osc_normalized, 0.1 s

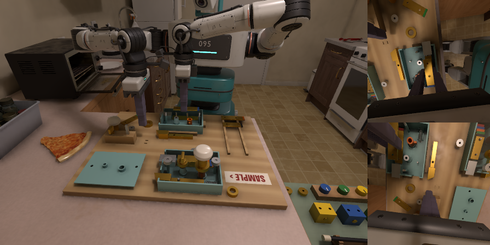R 451 -162 979, 0 0 -100, 99 13 0, 0. L 315 -48 982, 0 1 -100, -99 -14 0, 25. Base. Camera 968 95 1331, -83 -18 -53, -22 98 0

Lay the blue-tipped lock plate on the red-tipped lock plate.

[0.000, 0.000, 0.000, 0.000, 0.000, 0.000, 1.00, -0.005, -0.007, -0.024, 0.000, 0.000, 0.000, 0.73, 0.000, 0.000, 0.000]
